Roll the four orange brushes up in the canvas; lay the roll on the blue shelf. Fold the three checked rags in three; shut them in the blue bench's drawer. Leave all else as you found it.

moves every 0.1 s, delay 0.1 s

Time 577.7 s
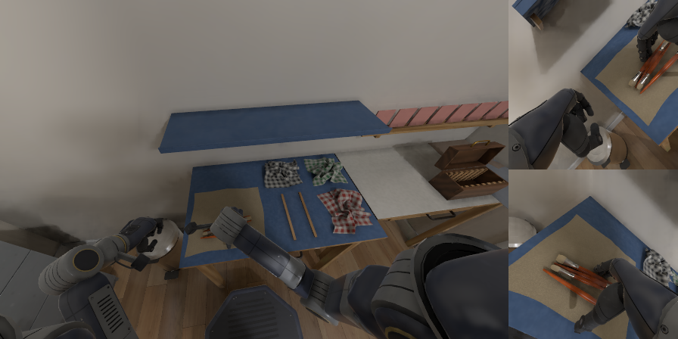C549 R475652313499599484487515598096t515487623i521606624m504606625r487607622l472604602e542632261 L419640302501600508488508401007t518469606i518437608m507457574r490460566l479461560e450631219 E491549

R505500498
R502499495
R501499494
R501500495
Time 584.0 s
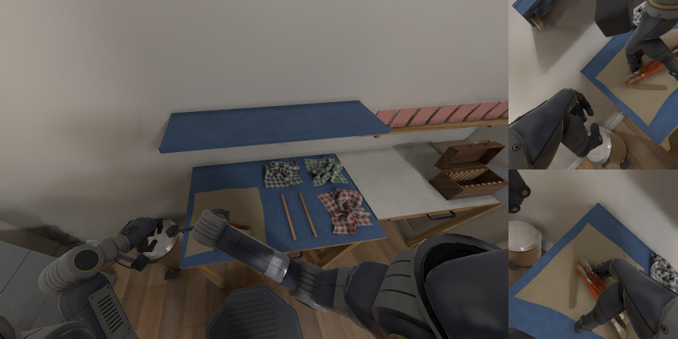C549 R464652311499599484487515598096t515487623i521606624m504606625r487607622l472604602e535630267 L419640301501600508488508401007t518469606i518437608m507457574r490460566l479461560e450631219 E491549

hold
R500500499
hold
hold
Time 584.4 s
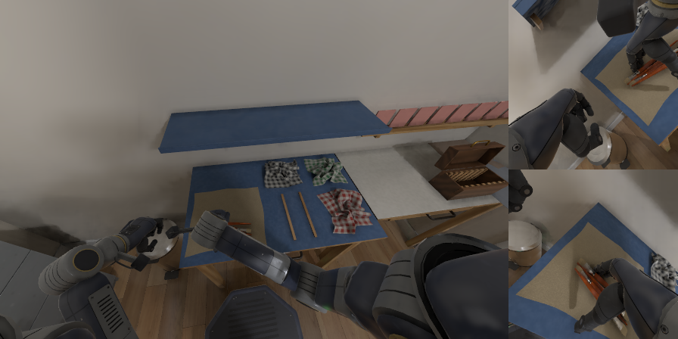C549 R464652310499599484487515598096t515487623i521606624m504606625r487607622l472604602e535630267 L419640302501600508488508401007t518469606i518437608m507457574r490460566l479461560e450631219 E491549

hold
hold
hold
hold
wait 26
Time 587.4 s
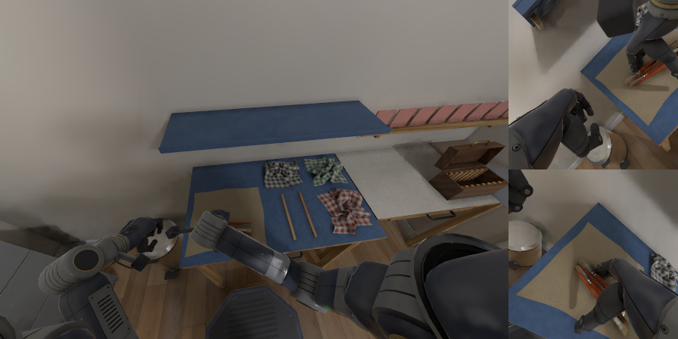C549 R464652310499599484487515598096t515487623i521606624m504606625r487607622l472604602e535630267 L419640301501600508488508401007t518469606i518437608m507457574r490460566l479461560e450631219 E491549

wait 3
R501499498
R501499497
R501500496
R501500496
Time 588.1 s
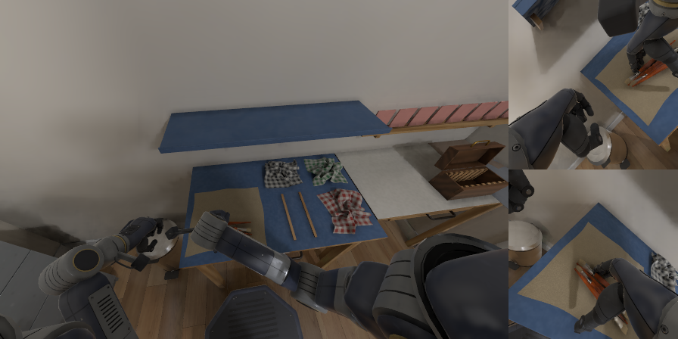C549 R464652310499599484487515598096t515487623i521606624m504606625r487607622l472604602e535630267 L419640301501600508488508401007t518469606i518437608m507457574r490460566l479461560e450631219 E491549

R502499496
R502499496
hold
hold
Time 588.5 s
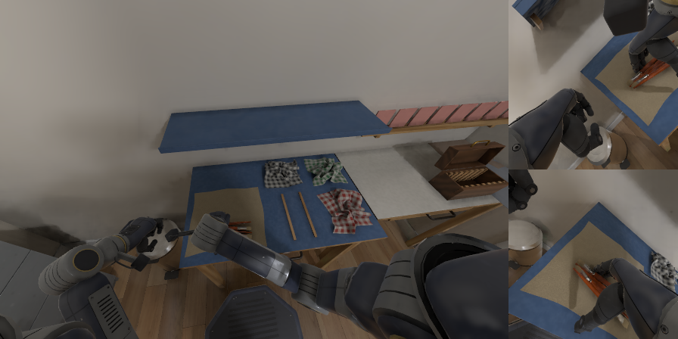C549 R464652308499599484487515598096t515487623i521606624m504606625r487607622l472604602e536630266 L419640302501600508488508401007t518469606i518437608m507457574r490460566l479461560e450631219 E491549

hold
hold
hold
hold
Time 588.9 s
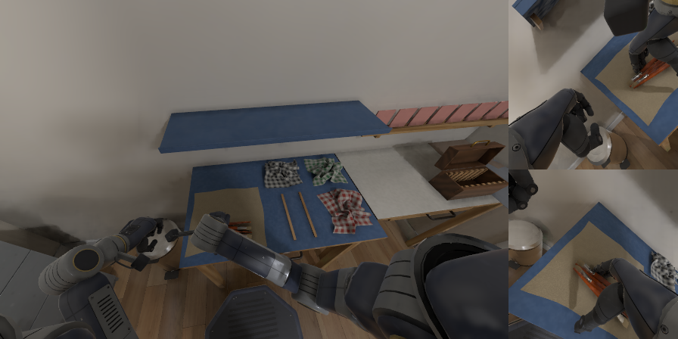C549 R464652308499599484487515598096t515487623i521606624m504606625r487607622l472604602e536630266 L419640302501600508488508401007t518469606i518437608m507457574r490460566l479461560e450631219 E491549

R500497500
R500494500
R501488501
R502484502
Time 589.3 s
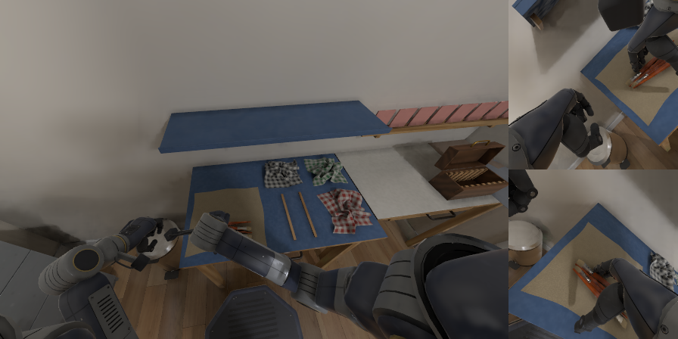C549 R464649309499599484487515598096t515487623i521606624m504606625r487607622l472604602e535630267 L419640302501600508488508401007t518469606i518437608m507457574r490460566l479461560e450631219 E491549

R508485503
R514488502501500500500
R521492501502500500500
R526495500503500500500
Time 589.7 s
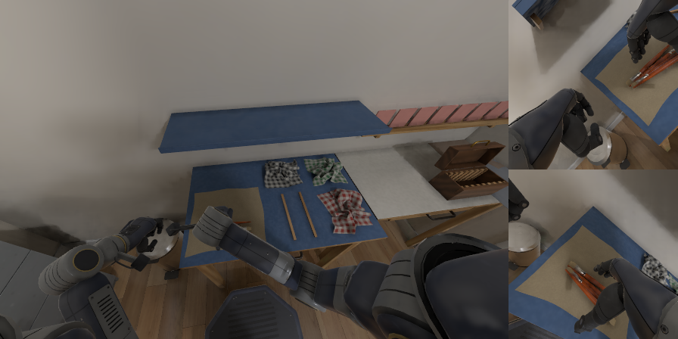C549 R470644310499599486487514598096t515487623i521606624m504606625r487607622l472604602e537630266 L419640301501600508488508401007t518469606i518437608m507457574r490460566l479461560e450631218 E491549

R528497500503500499500
R527497500503500499500
R527497500503500500500
R527497500503500500500
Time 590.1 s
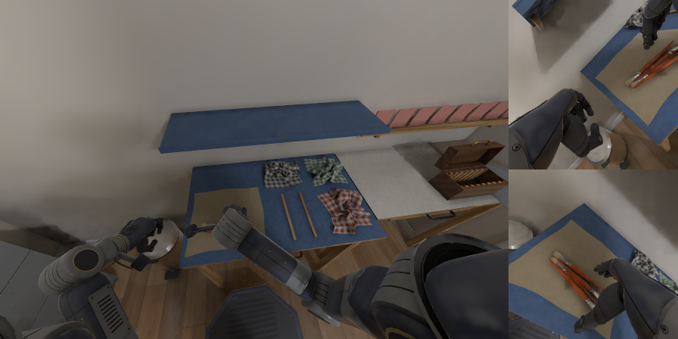C549 R480643310499599490487510599096t515487623i521606624m504606625r487607622l472604602e542632261 L419640301501600508488508401007t518469606i518437608m507457574r490460566l479461560e450631219 E491549

R527497499503500499500
R527497499503500499500
R527497500503500500500
R527497500503500500500
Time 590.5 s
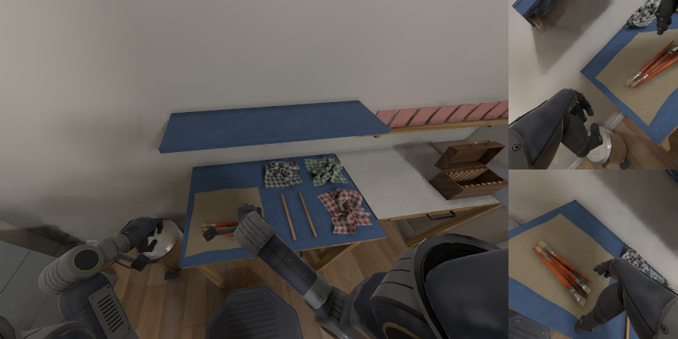C549 R492642311500600494487505599096t515487623i521606624m504606625r487607622l472604602e549633253 L419640302501600508488508401007t518469606i518437608m507457574r490460566l479461560e450631219 E491549

R526497500
R526497500502500500500
R523498500503500500500
R519498499
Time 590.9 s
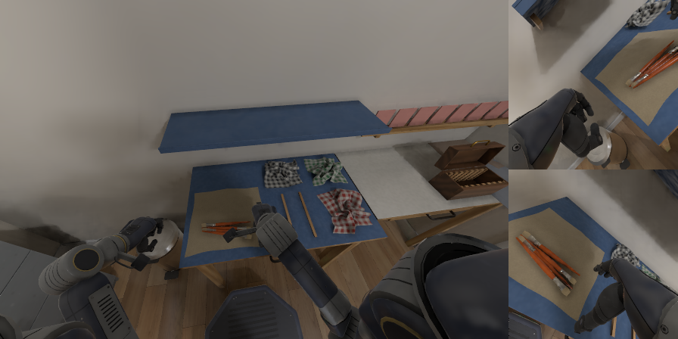C549 R504641311499600499486501599096t515487623i521606624m504606625r487607622l472604602e556632241 L419640302501600508488508401007t518469606i518437608m507457574r490460566l479461560e450631219 E491549

R513499499501500499500
R508499500
R504499500501500500500
R501500499
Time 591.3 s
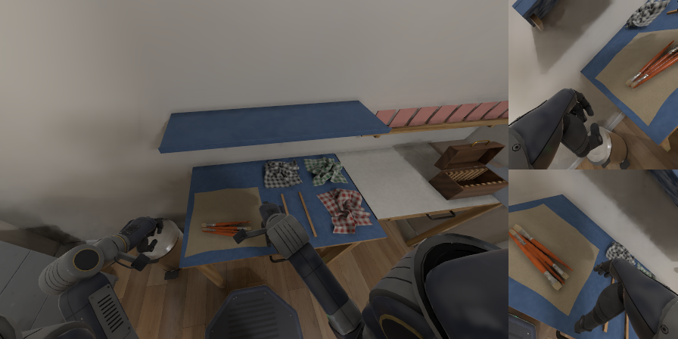C549 R508640311500600500486500599096t515487623i521606624m504606625r487607622l472604602e558631238 L419640302501600508488508401007t518469606i518437608m507457574r490460566l479461560e450631219 E491549

hold
hold
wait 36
R501499500 L501500500
R501499501 L501500501 B498501500
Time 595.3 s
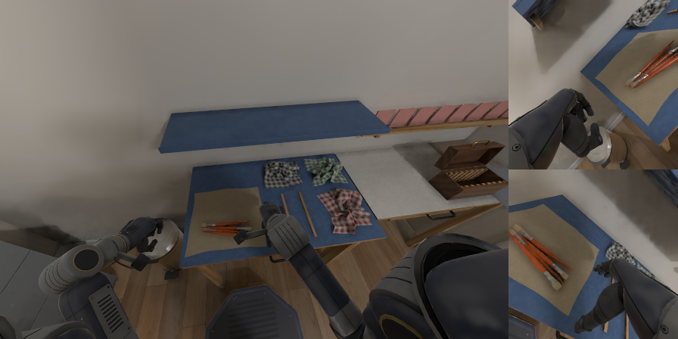C549 R509640311500600500486500599096t515487623i521606624m504606625r487607622l472604602e558631237 L419640302501600508488508401007t518469606i518437608m507457574r490460566l479461560e450631219 E491549

R501500503 L501499503 B496502500
R502500504 L502499504 B495502500
R502499505 L502499505 B494503499
R503500508 L502499507 B492504499
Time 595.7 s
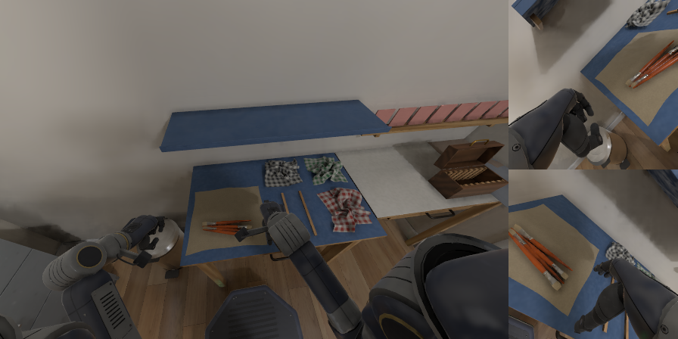C549 R509640314500600500486500599096t515487623i521606624m504606625r487607622l472604602e557631238 L419640304501600508488508401007t518469606i518437608m507457574r490460566l479461560e449631220 E491549

R503500509 L503500509 B491504500
R502499509 L504500509 B490504500
R503499511 L504499510 B489505499
R504500512 L504499512 B488506499
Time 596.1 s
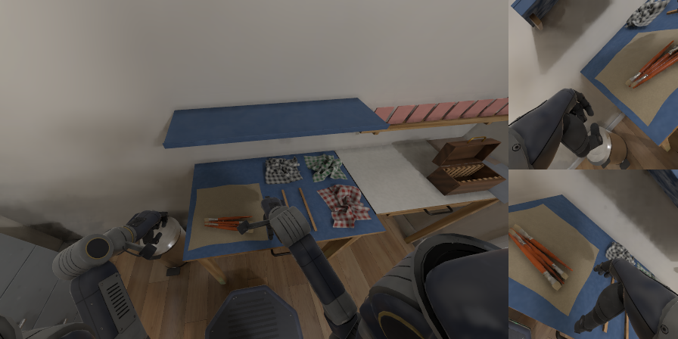C549 R510640318500600500486500599096t515487623i521606624m504606625r487607622l472604602e555632241 L421640308501600508488508401007t518469606i518437608m507457574r490460566l479461560e448632224 E491549

R504500513 L503500512 B487506499
R504499514 L503500513 B486506499
R504499513 L504499513 B486507499
R504499513 L505499514 B486507499
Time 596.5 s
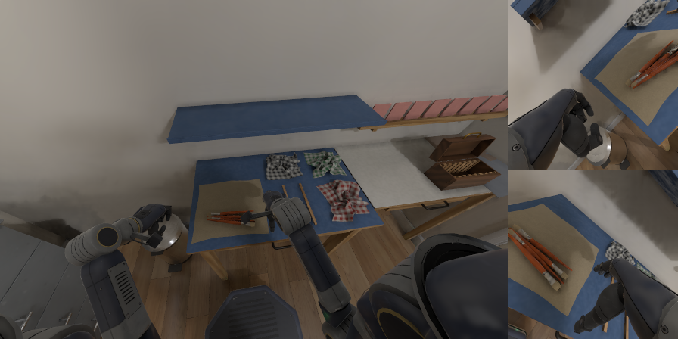C549 R512640325500600500486500599096t515487623i521606624m504606625r487607622l472604602e552633245 L422640315501600508488508401007t518469606i518437608m507457574r490460566l479461560e447632229 E491549

R504500514 L504499514 B485507500
R505500515 L504499514 B485507500
R505499514 L505499513 B486506499
R504499514 L505499513 B487506499
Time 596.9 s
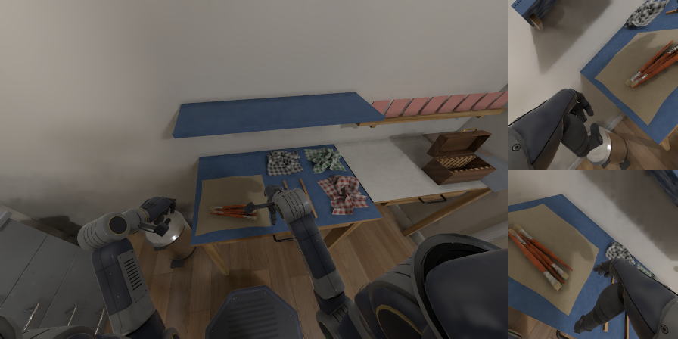C549 R514640331500600500486500599096t515487623i521606624m504606625r487607622l472604602e550633249 L424640320501600508488508401007t518469606i518437608m507457574r490460566l479461560e447633234 E491549

R504500513 L504500513 B487506499
R503500512 L503500512 B487506499
R503499511 L503499510 B488506499
R504499510 L504498510 B489505499
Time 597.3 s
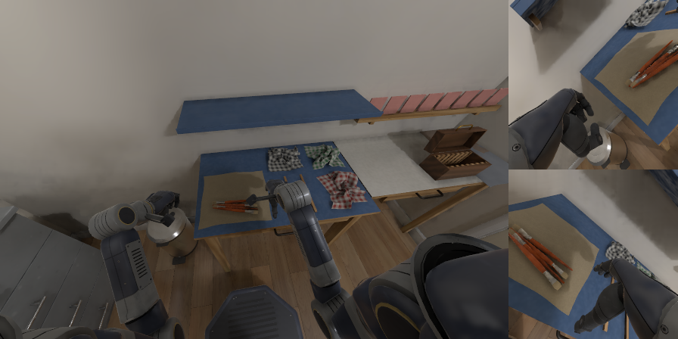C549 R515640337500600500486500599096t515487623i521606624m504606625r487607622l472604602e548633253 L426640326501600508488508401007t518469606i518437608m507457574r490460566l479461560e447633238 E491549

R503500510500499500500 L503500509 B490504500
R503499509 L503500508 B491504500
R503499507 L503499507 B493504500
R502500505 L502499505 B495503499
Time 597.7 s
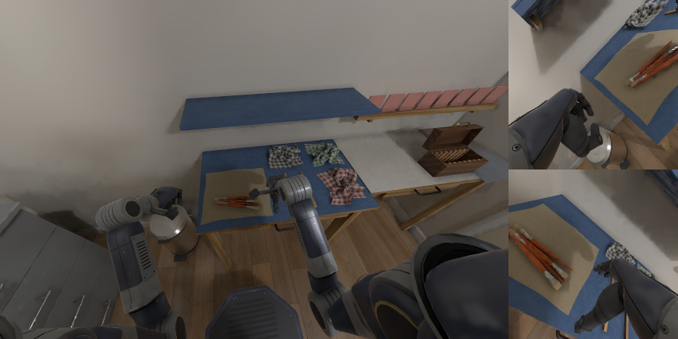C549 R517640342500600500485500599096t515487623i521606624m504606625r487607622l472604602e546633257 L427640331501600508488508401007t518469606i518437608m507457574r490460566l479461560e446633242 E491549

R501500503 L501499503501499500500 B496502499
R501500502 L501499502 B497501500
L501499500500500500500
hold
